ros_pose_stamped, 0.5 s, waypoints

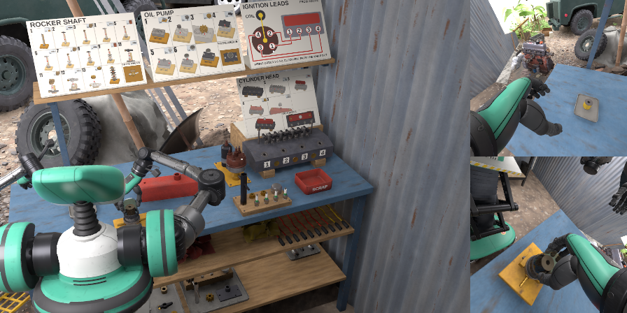R 486 -68 119, 0 0 -100, -46 89 0, 47, tips 16 16 124, 21 78 126, 4 79 126, -13 71 122, -28 73 109. L 482 228 263, 40 -26 -88, -55 -83 0, 76, tips 15 -1 124, 21 -92 126, 4 -92 125, -12 -93 122, -27 -93 108. Base. Camera -976 -265 1186, 85 -13 -51, -15 -99 0
right_pose: {position: {x: 0.4863, y: -0.0677, z: 0.1185}, orientation: {x: 0.234, y: -0.972, z: 0.000, w: 0.000}}
right_gripper: {position: 0.0469}
right_thumb: {thumb_x: 0.0159, thumb_y: 0.0163, thumb_z: 0.1241}
right_index: {index_x: 0.0214, index_y: 0.0778, index_z: 0.1255}
right_middle: {middle_x: 0.0040, middle_y: 0.0787, middle_z: 0.1257}
right_ring: {ring_x: -0.0126, ring_y: 0.0709, ring_z: 0.1218}
right_little: {little_x: -0.0278, little_y: 0.0729, little_z: 0.1091}
left_pose: {position: {x: 0.4820, y: 0.2284, z: 0.2627}, orientation: {x: 0.928, y: -0.280, z: 0.234, w: 0.068}}
left_gripper: {position: 0.0760}
left_thumb: {thumb_x: 0.0150, thumb_y: -0.0013, thumb_z: 0.1242}
left_index: {index_x: 0.0210, index_y: -0.0921, index_z: 0.1255}
left_middle: {middle_x: 0.0041, middle_y: -0.0925, middle_z: 0.1253}
left_ring: {ring_x: -0.0125, ring_y: -0.0931, ring_z: 0.1216}
left_little: {little_x: -0.0274, little_y: -0.0930, little_z: 0.1078}
base: {forward: 0.0000, left: 0.0000, turn_left: 0.000}

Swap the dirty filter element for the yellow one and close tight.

right_pose: {position: {x: 0.4866, y: -0.0710, z: 0.1658}, orientation: {x: 0.234, y: -0.972, z: 0.000, w: 0.001}}
right_gripper: {position: 0.0325}
right_thumb: {thumb_x: 0.0148, thumb_y: 0.0367, thumb_z: 0.1207}
right_index: {index_x: 0.0205, index_y: 0.0643, index_z: 0.1236}
right_middle: {middle_x: 0.0050, middle_y: 0.0683, middle_z: 0.1237}
right_ring: {ring_x: -0.0126, ring_y: 0.0706, ring_z: 0.1217}
right_little: {little_x: -0.0278, little_y: 0.0727, little_z: 0.1091}
left_pose: {position: {x: 0.4809, y: 0.1744, z: 0.2439}, orientation: {x: 0.909, y: -0.335, z: 0.231, w: 0.086}}
left_gripper: {position: 0.0755}
left_thumb: {thumb_x: 0.0153, thumb_y: -0.0017, thumb_z: 0.1242}
left_index: {index_x: 0.0210, index_y: -0.0924, index_z: 0.1250}
left_middle: {middle_x: 0.0041, middle_y: -0.0927, middle_z: 0.1253}
left_ring: {ring_x: -0.0125, ring_y: -0.0932, ring_z: 0.1216}
left_little: {little_x: -0.0275, little_y: -0.0936, little_z: 0.1077}
base: {forward: -0.0005, left: 0.0001, turn_left: 0.000}
